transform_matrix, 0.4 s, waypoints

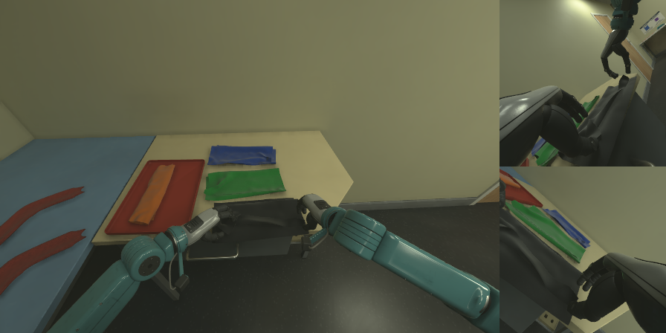R 482 -162 844, 21 7 -98, 97 8 21, 32, tips 15 24 124, 21 71 125, 4 70 125. L 463 72 834, 38 -44 -81, -63 52 -58, 40, tips 15 -19 124, 21 -74 125, 4 -75 125. Base. Head 0 41. Camera 170 0 1326, 75 0 -66, 0 -100 0
right matrix: -0.092 0.974 0.205 0.482 0.994 0.079 0.073 -0.162 0.055 0.211 -0.976 0.844; gripper: 0.032; thumb: 0.015 0.024 0.124; index: 0.021 0.071 0.125; middle: 0.004 0.070 0.125
left matrix: -0.680 -0.625 0.382 0.463 -0.729 0.524 -0.440 0.072 0.075 -0.578 -0.813 0.834; gripper: 0.040; thumb: 0.015 -0.019 0.124; index: 0.021 -0.074 0.125; middle: 0.004 -0.075 0.125
base: 0.000 0.000 0.000
head: 0.000 0.720

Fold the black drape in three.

right matrix: -0.091 0.976 0.198 0.482 0.994 0.078 0.073 -0.161 0.056 0.203 -0.978 0.838
left matrix: -0.680 -0.625 0.382 0.474 -0.730 0.529 -0.433 0.084 0.069 -0.573 -0.816 0.833; thumb: 0.015 -0.020 0.124
